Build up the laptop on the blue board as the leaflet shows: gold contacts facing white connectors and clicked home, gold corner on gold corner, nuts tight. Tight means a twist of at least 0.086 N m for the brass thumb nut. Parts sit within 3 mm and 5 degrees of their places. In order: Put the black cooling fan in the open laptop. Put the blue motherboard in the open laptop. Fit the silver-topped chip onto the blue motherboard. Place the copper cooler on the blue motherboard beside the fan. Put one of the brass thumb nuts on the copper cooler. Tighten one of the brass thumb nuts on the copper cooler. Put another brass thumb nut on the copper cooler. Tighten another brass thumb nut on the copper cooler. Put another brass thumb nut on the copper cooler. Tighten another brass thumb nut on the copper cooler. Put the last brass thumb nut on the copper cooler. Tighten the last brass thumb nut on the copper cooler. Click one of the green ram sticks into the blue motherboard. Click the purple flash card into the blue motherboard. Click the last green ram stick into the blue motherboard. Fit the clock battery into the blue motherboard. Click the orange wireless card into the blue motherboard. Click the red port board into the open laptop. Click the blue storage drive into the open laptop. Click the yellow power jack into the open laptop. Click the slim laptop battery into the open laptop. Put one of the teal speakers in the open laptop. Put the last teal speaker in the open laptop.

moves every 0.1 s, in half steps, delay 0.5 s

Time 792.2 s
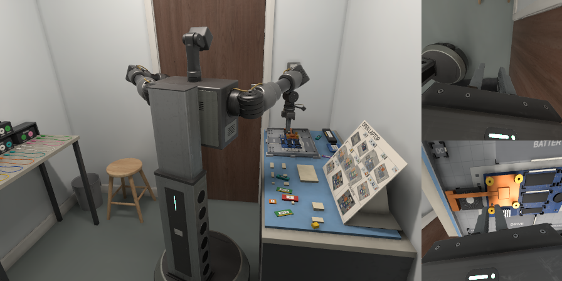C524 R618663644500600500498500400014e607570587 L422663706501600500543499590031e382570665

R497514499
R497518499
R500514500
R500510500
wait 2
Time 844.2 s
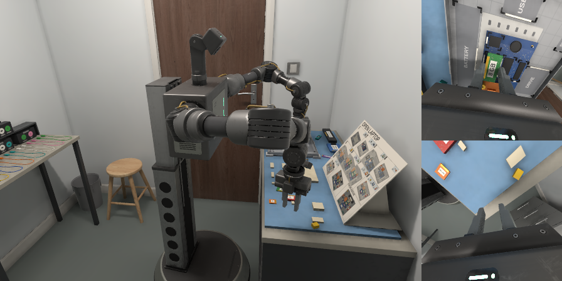C524 R567657443500600500580500440031e535562398 L624665614500600500402500518029e584572653

hold
hold
L498506500
L498512500
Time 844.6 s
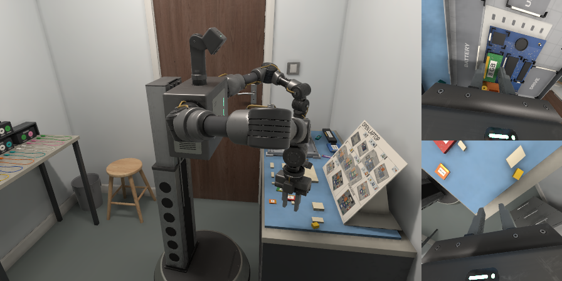C524 R567657443500600500580500440031e535562398 L625668615501600500402501518029e584574653

L498516500
L498512500
L500508498
L498504500
hold
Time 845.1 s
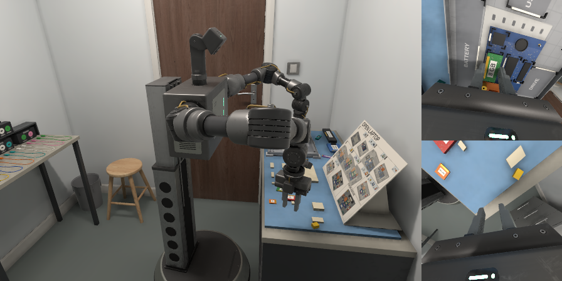C524 R567657443500600500580500440031e535562398 L624669615500600500401500517029e584575653

hold
hold
hold
hold
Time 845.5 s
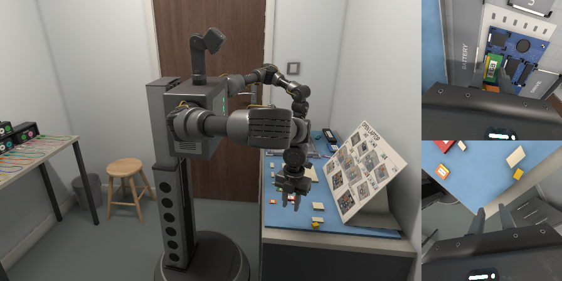C524 R567657443500600500580500440031e535562398 L624671615501600500401501517029e584576653

L498502500500500500510
L498502500500500500504
hold
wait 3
L502496500
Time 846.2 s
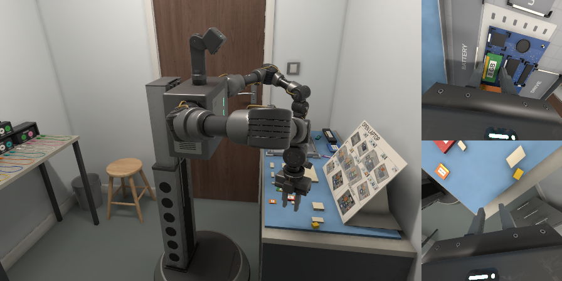C524 R567657443500600500580500440031e535562398 L624671615501600500401501517039e584576652

L502490500
L502488500
L502492500
hold
L500498500
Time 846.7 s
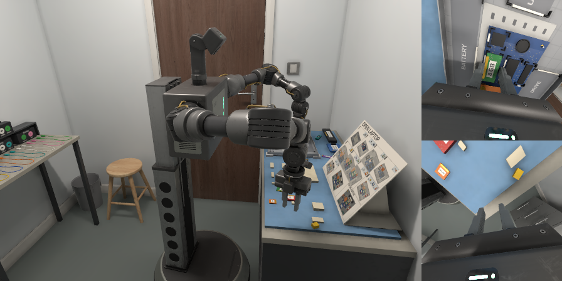C524 R567657443500600500580500440031e535562398 L624671615500600500401500517033e584576653

hold
L500500500500500502480
L500500500
L500500500500500500500
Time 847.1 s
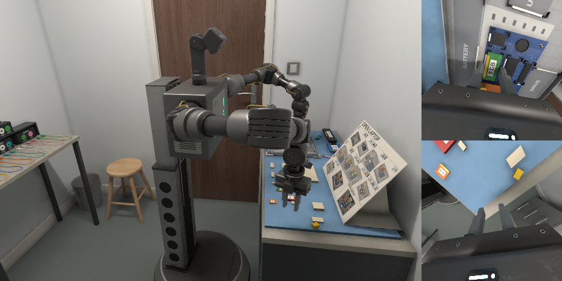C524 R567657443500600500580500440031e535562398 L625669615501600500401501517033e584575653

hold
hold
hold
hold
L500504500
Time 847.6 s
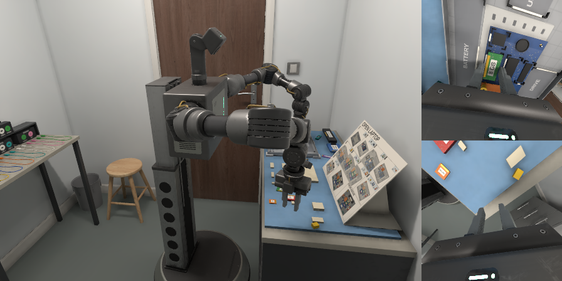C524 R567657443500600500580500440031e535562398 L625669615500600500401500517025e585575652

L500508500
L498514500
L500518500
L498526500
L498532500
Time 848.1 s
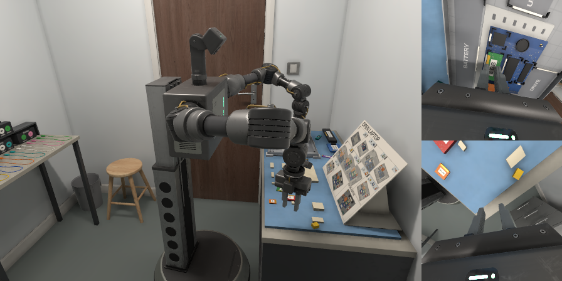C524 R567657443500600500580500440031e535562398 L625669615500600500401500517013e584575652

L498534500
L498532500
L499520502
L499508502
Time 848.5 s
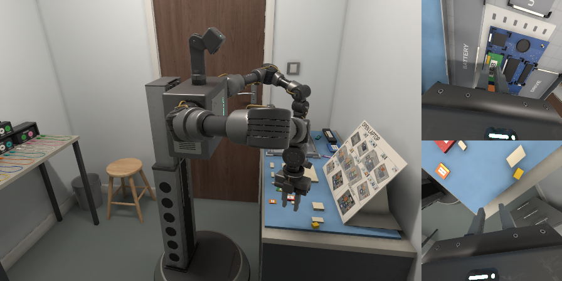C524 R567657443501600500580500440031e535562398 L625670615501600500401501517013e585576652

L499492502
L498480500
L500478500
L500486498
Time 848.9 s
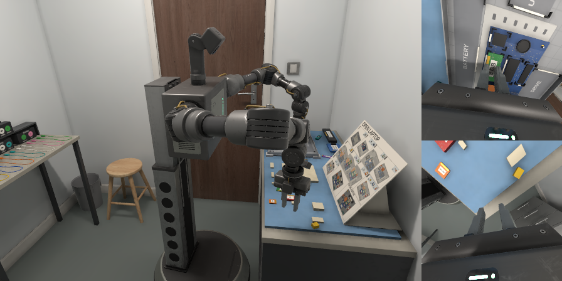C524 R567657443501600500580500440031e535562398 L625670614501600500401501517013e585576652

hold
hold
hold
hold
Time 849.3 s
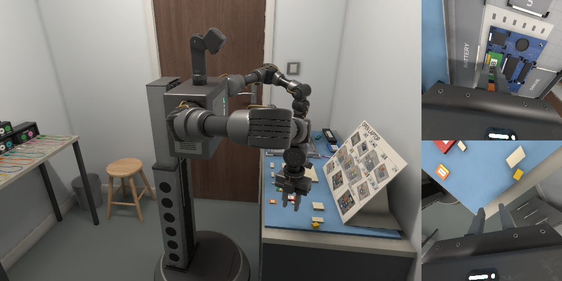C524 R567657443500600500580500440031e535562398 L625668615500600500401500517013e584575653

L498512500
L498522500e503504497
L500526500
L502522500
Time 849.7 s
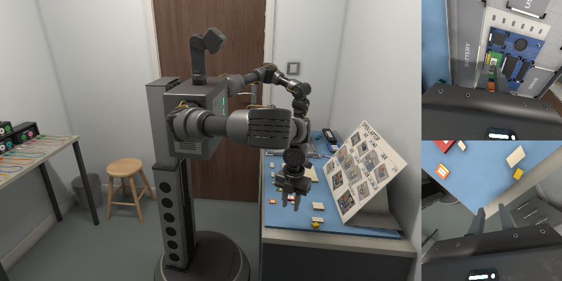C524 R567657443500600500580500440031e535562398 L625667615500600500401500517013e584574653

L500522500
L500528500
L500530500
hold
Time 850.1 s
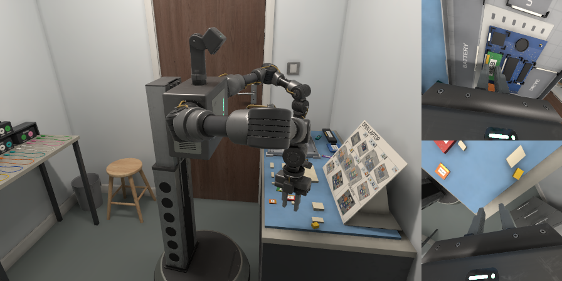C524 R567657443500600500580500440031e535562398 L624670615500600500401500517013e584575653

hold
L498538500
L498544500
L498544500
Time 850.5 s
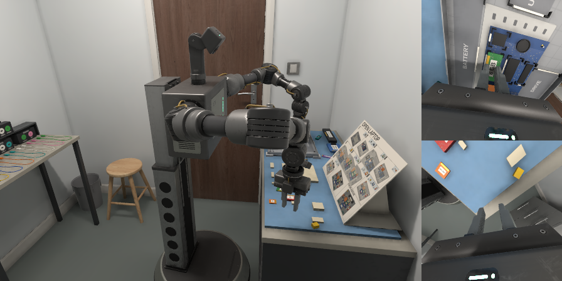C524 R567657443501600500580500440031e535562398 L625670615501600500401501517013e585575652

L498544500
hold
L500542500
L500530500
L500516500
L500506500
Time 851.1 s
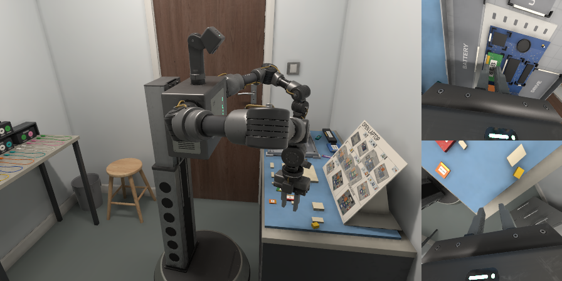C524 R566657443501600500580499440031e535562398 L625671615501600501401501517013e585576652

L500500500
L500498498
hold
R500500500 L498498500
hold
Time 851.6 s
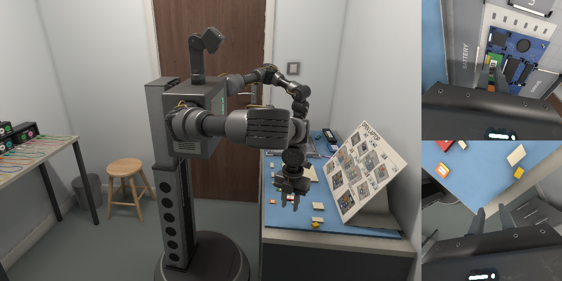C524 R567657443501600500580500440031e535562398 L625671615500600501401500517013e585576652

hold
L500492502
L500484500
L500482500
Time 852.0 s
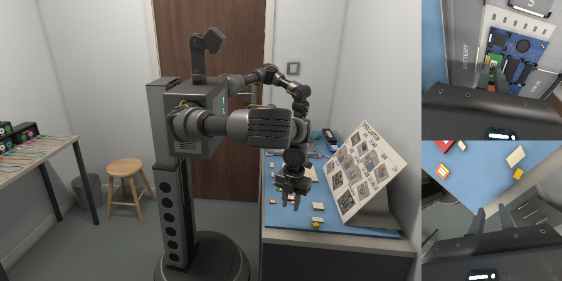C524 R567657443500600500580500440031e535562398 L625670614500600500401500517013e585575652

L500488498
hold
hold
hold
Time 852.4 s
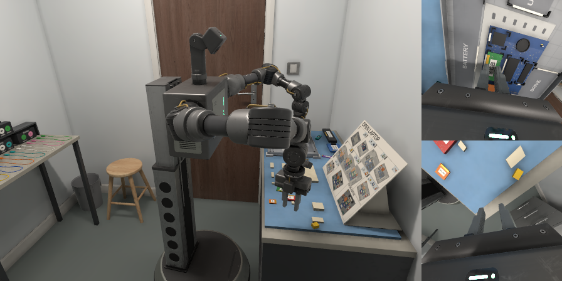C524 R567657443500600500580500440031e535562398 L625669615500600500401500517013e584575653

L503488497500496500524
L508478490500492500500
L519478475500480500500
L529488460500468500500
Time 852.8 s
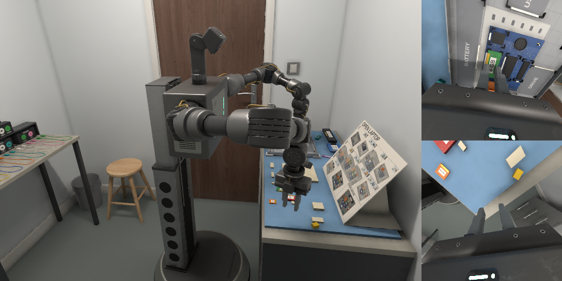C524 R567657443500600500580500440031e535562398 L625667615500600500401500517013e584574653

L545494440500452500500e541492439
L554500427500440500500
L564502415500430500500
R500500498 L568502409500424500500
L570504407500424500500
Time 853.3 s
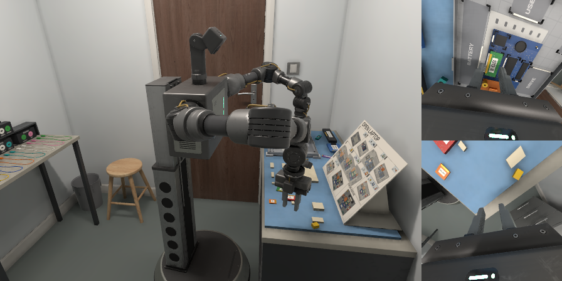C524 R567657443500600500580500440031e535562398 L627664612500600500400500508037e587573649

L565504412500426500500e540508387
L557504420500434500500e532506393
L550502434500446498500e522504404
L538508452500460498500e514514431
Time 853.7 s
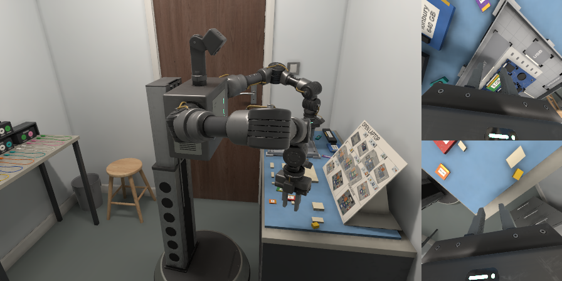C524 R567657443500600500580500440031e535562398 L636664599500600500404500472037e594573637

L527510467500472498500
L514512482500484498500
L506510492
hold
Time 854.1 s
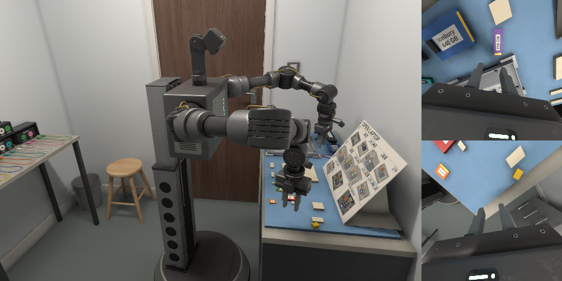C524 R567657443500600500580500440031e535562398 L651664580499600500433500426037e603575610

hold
hold
hold
hold
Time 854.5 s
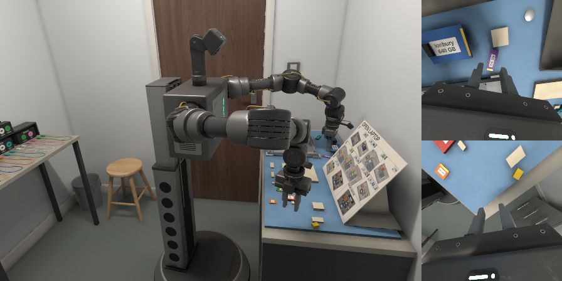C524 R567657443500600500580500440031e535562398 L655666574500600500447500415037e604578603

L498514500
L498530500500500502500
L499542502
L500540500
L500532500
L500520500500502500500
